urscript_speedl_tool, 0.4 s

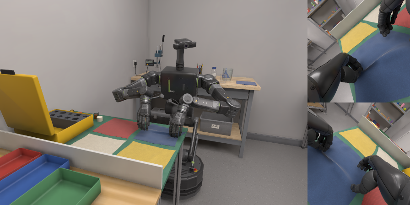R -30 484 1105, 7 100 -4, -17 -2 -99, 60, tips 15 10 124, 21 84 125, 4 84 126, -12 85 122, -28 87 110. L 127 512 1052, -8 100 0, 47 4 88, 0, tips 14 -52 119, 23 -57 125, 3 -57 124, -13 -54 121, -27 -55 109. Base. Camera 1307, 1 29 96, 100 -2 0

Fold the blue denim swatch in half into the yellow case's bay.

speedl(in_tool([0.000, 0.000, 0.000, 0.00, 0.00, 0.00]), a=5) # right
rq_move(97) # right
set_thumb([0.000, 0.000, 0.000]) # right
set_index([0.000, 0.000, 0.000]) # right
set_middle([0.000, 0.000, 0.000]) # right
set_ring([0.000, 0.000, 0.000]) # right
set_little([0.000, 0.000, 0.000]) # right
speedl(in_tool([-0.002, 0.000, -0.006, 0.00, 0.00, 0.00]), a=5) # left
rq_move(255) # left
set_thumb([0.000, 0.000, 0.000]) # left
set_index([-0.001, 0.005, -0.004]) # left
set_middle([0.001, 0.003, -0.001]) # left
set_ring([0.000, 0.000, 0.000]) # left
set_little([0.000, 0.000, 0.000]) # left
set_base([0.000, 0.000, 0.000])
